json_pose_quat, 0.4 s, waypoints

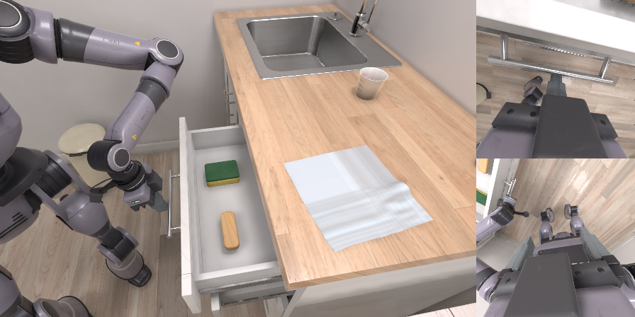R 279 11 1187, 0 0 -100, 0 -100 0, 94. L 339 264 785, 18 19 -96, 72 -70 0, 0. Camera 711 96 1357, -40 54 -74, 81 58 -1
{"right": {"position": [0.279, 0.011, 1.187], "rotation": [0.000, -1.000, 0.000, 0.000], "gripper": 0.094}, "left": {"position": [0.339, 0.264, 0.785], "rotation": [0.051, -0.912, -0.387, -0.123], "gripper": 0.000}}

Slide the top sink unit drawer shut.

{"left": {"position": [0.382, 0.307, 0.781], "rotation": [0.066, -0.906, -0.383, -0.165]}}
